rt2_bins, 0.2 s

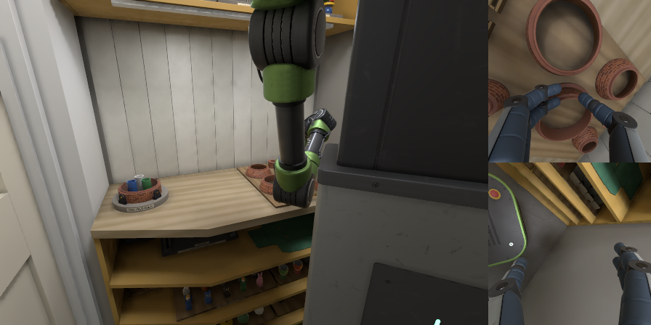R 310 -108 737, 45 8 -89, 89 -4 45, 126, tips 0 -75 146, 12 74 147, -12 74 147. L 543 294 918, 8 26 -96, 27 92 28, 25, tips 0 22 145, 12 -21 146, -12 -21 147. Base. Camera -397 110 1239, 87 37 -32, 39 -92 0

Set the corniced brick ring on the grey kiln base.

0 128 128 128 128 128 128 0 128 128 128 128 128 128 128 128 128 153 102 126 131 128 123 204 128 128 128 128 128 128 128 128 128 128 128 128
